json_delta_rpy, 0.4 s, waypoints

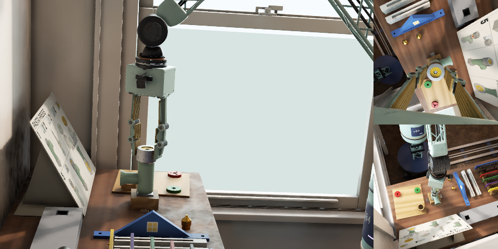R 810 -62 176, 0 0 -100, 87 -50 0, 58. Camera 887 1665 674, -10 -97 -24, -99 9 7

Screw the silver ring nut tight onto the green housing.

{"arm": {"rotation": {"roll": 0.0, "pitch": 0.0, "yaw": -17.7}, "grip": 0.27}}
